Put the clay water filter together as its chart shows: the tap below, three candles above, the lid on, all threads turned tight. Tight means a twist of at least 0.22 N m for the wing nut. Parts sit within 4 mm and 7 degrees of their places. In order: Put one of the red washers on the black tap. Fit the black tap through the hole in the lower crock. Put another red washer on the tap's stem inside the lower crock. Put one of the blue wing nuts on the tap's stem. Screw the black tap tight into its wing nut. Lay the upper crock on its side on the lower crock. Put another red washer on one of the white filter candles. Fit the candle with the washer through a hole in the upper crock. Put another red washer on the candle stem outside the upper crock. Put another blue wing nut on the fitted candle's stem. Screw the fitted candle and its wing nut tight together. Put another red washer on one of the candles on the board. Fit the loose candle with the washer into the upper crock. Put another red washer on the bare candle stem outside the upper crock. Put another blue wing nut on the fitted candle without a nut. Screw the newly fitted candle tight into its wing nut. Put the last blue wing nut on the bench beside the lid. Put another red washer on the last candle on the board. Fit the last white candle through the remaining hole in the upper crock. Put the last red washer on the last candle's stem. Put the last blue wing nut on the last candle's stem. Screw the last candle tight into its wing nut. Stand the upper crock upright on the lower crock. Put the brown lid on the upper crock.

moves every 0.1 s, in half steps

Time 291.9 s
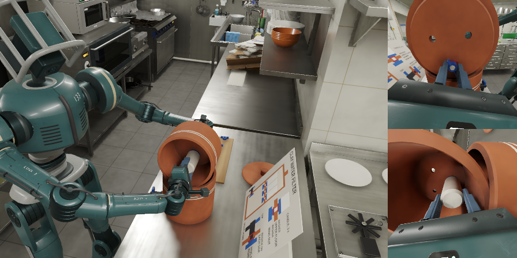C531 R501677483522509597521597487048e419654409 L507678507477494403406527521021e448678584

hold
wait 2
L501500498498498492500
L501500498496498486500
hold
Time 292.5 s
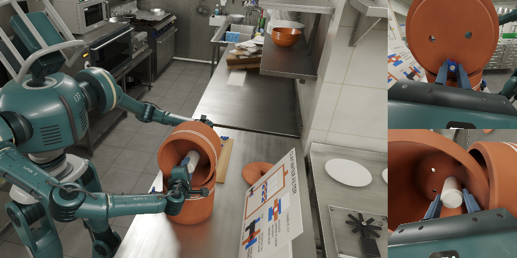C531 R501677483522509597522597487048e419654409 L507678507477494403406529521021e449678584

L501498498499498490500
hold
hold
R500500500500500500500 L500500500500500500500
hold
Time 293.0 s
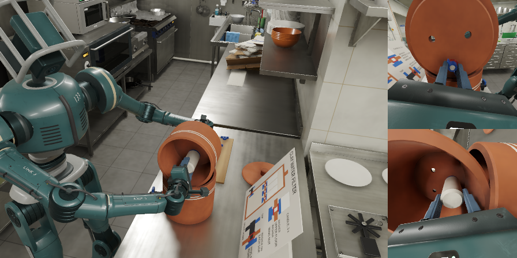C531 R501677483522509597523596486048e419654408 L507678507476493403407529521021e449678584

hold
hold
R500500500500500500500 L500500500500500500500
hold
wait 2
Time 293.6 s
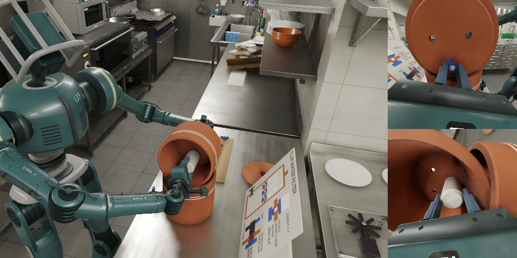C531 R501677483522509597523596486048e419654408 L507678507476493403406528521021e449678584

R500500500500500500511 L500500500501500498513
hold
hold
hold
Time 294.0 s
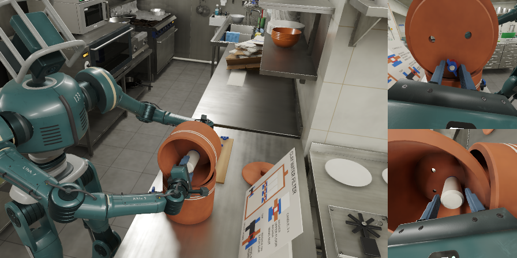C531 R501677483522509597523596486059e419653408 L507678507476494403407529522034e449677584

hold
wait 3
L499500502499498495500
L499500502497496489500
hold
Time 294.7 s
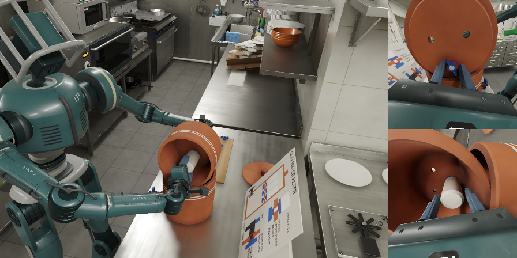C531 R501677483522509597523596486059e419653408 L507678507477494403408533520034e448678584

hold
R499502497502500501500 L502502504
R497502477508500507500 L506500522
R495502453510500511500 L511498541500500500507
